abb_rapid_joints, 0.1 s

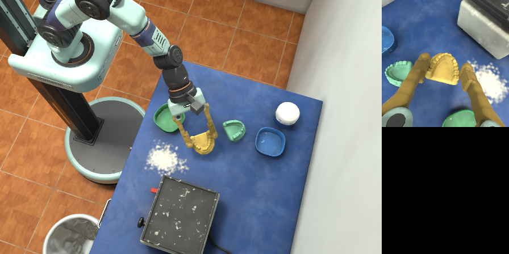R joints 3 33 111 84 -28 141, 465 -123 83, 53 -49 -69, -78 -59 -19, 51. Torso joints 724. Camera 526 -428 978, -10 34 -94, 95 31 1
MoveAbsJ [2.8,32.7,111.4,84.3,-27.6,141.1], vmax, fine, tool0;
g_MoveTo 50.7;
Set_torso [723.8];

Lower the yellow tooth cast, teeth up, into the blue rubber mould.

MoveAbsJ [5.6,33.7,108.9,72.8,-19.4,143.7], vmax, fine, tool0;
g_MoveTo 42.0;
